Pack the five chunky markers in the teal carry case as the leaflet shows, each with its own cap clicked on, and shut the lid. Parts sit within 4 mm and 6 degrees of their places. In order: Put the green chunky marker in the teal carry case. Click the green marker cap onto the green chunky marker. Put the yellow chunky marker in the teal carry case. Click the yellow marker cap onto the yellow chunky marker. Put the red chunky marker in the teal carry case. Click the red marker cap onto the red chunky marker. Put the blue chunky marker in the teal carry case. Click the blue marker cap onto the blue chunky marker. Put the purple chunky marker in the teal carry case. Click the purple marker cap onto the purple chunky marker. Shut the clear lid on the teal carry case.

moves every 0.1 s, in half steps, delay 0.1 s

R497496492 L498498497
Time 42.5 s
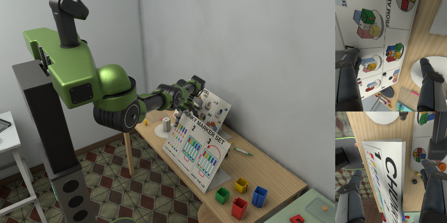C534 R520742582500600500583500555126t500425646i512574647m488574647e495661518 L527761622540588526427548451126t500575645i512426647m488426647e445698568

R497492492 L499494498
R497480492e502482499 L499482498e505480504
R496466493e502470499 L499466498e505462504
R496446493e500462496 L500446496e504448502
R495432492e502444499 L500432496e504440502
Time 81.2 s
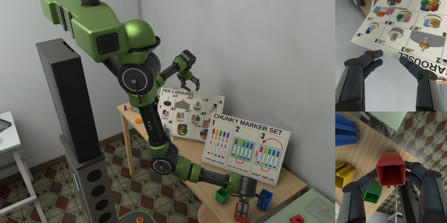C534 R577774452500600500463500407047t500468645i512533647m488532647e490691451 L532714628545589513413539530035t500527645i512474646m488474646e452681571

R495488508500528500500
R493492512500540500500
R491494513500544500500
R491496513500544500500
R493496512501540497500
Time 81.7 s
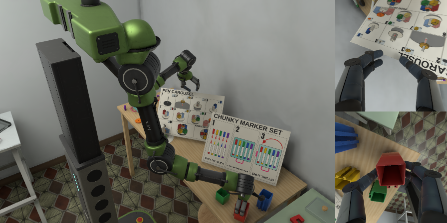C534 R577772453499600500447499415047t500468645i512533647m488532647e486692452 L532714628545589513413539530035t500527645i512474646m488474646e452681571

R492498510501534497500
R494502506499526498500
R496506505500516500500
R497506502
R498504501500504500500
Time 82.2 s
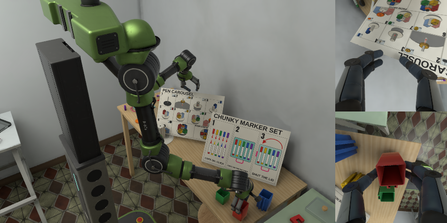C534 R576772455500600500431500428047t500468645i512533647m488532647e481693453 L532714628545589513413539530035t500527645i512474646m488474646e452681571

hold
hold
hold
R497496499t500507499i500493499m500493499 L501492471498520501500t500504500i500496500m500496500
R497494499t500502500i500498500m500498500 L505484442495542503500t500512500i500488500m500488500
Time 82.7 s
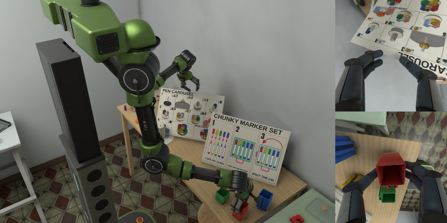C534 R576773455500600500429500430047t500468645i512533647m488532647e481693453 L532714628545589513413539530036t500527645i512474646m488474646e452681571

Rt500499500i500501500m500501500 L512476404492566505500
R499490498t500498500i500502500m500502500 L515472383490582506500
R500466500t500497500i500503500m500503500 L518468369489592505500i500496500m500496500
R507432503498498501500t500496500i500504500m500504500 L520466364489596505500
R525392513492492505500t500489500i500511500m500511500 L520466361487598506500
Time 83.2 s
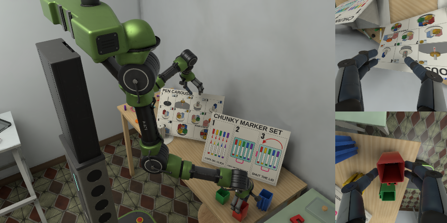C534 R576771455500600500429500430053t500465646i512535647m488535647e481693453 L535710608541590487434539564059t500539645i512463647m488463647e451682567

R547362525486484511500t500490500i500509500 L521468363488596508500
R567344533481480515500 L519470371490590506500
R576336537479476518500 L518472384490582506500
R579334537477476520500 L515476405491568504500
R577334539477476520500 L512480426492552503500
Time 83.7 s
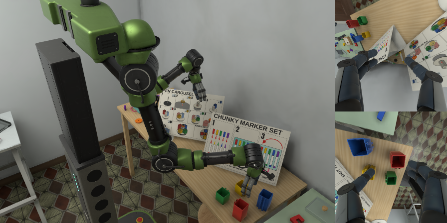C534 R586744460493599489438487423073t500454646i512545647m488545647e490691454 L539704582521590461480543588059t500539645i512462647m488462647e455681562

R571346537479478518500 L505488452494534502500
R562360534480480517500
R549384528484482515500
R537408521486486511500
R523440514
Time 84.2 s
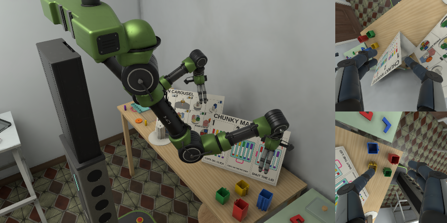C534 R599717466484595474452470418073t500454646i512545647m488545647e515683458 L540702574512589455497545589059t500539645i512462647m488462647e458680560

hold
hold
hold
hold
hold
hold
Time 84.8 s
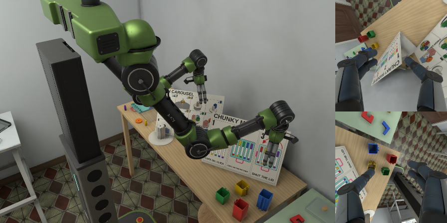C534 R602711467483594471455466418073t500454646i512545647m488545647e521680459 L540702574512589455497545589059t500539645i512462647m488462647e458680560

hold
L496498500
L494496502
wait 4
B500504500
B501517500
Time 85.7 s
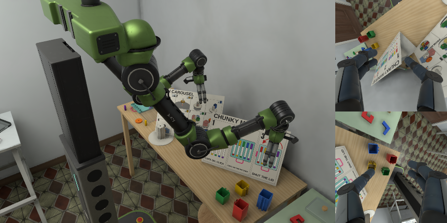C534 R602711467483594471454466418073t500454646i512545647m488545647e521680459 L540702574512589455497545589059t500539645i512462647m488462647e458680560

B502532500
L492500510 B503542500
B503542500
B502532500
R501500494 B502516500
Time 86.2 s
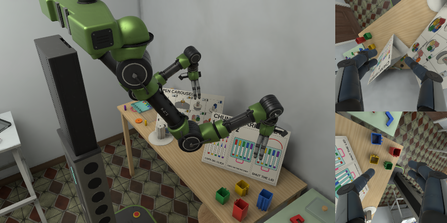C534 R594711481483594471454466418073t500454646i512545647m488545647e513680473 L532702589512588455497546589059t500539645i512462647m488462647e450680574

L509496480503500501500 B505507500
B511511500
B519521500
B527531500
B533540501
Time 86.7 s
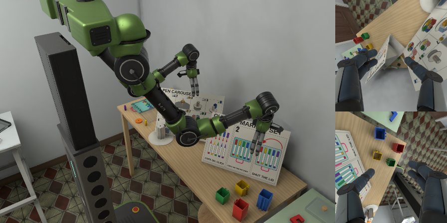C534 R594712487482594472454467417073t500454646i512545647m488545647e513679482 L532701594511589457497544590059t500539645i512462647m488462647e450680583

L487504525 B538547501
B541551501
B543552500
B542550500
B541547500
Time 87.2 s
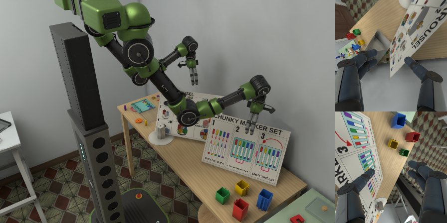C534 R596711519483594470455466418073t500454646i512545647m488545647e516680514 L533702627512588455496546589059t500539645i512462647m488462647e453680615

B537544500
B532539500
B526532501
B519523501
B511513500
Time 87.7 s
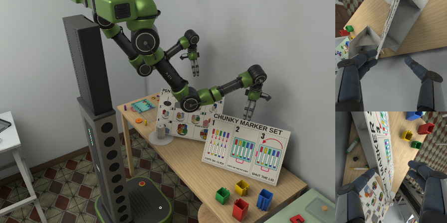C534 R600711550483594471455466418073t500454646i512545647m488545647e519680542 L538702658512589455497546589059t500539645i512462647m488462647e456680643

hold
hold
hold
hold
hold
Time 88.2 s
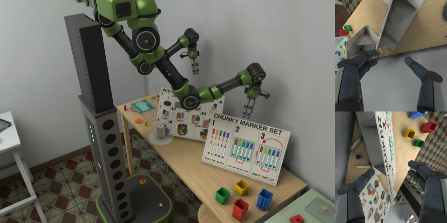C534 R600711553483594471455467417073t500454646i512545647m488545647e520680546 L538702660512589456497545589059t500539645i512462647m488462647e456680647

hold
hold
hold
hold
hold
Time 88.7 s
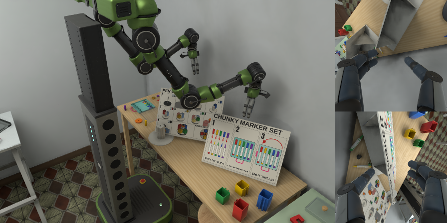C534 R600711554483594471455466417073t500454646i512545647m488545647e520680546 L538702662512589455496545589059t500539645i512462647m488462647e456680647

hold
hold
hold
R509510506490500504500 L491520475496520505500
R521524510482498509500 L486544448490538511500
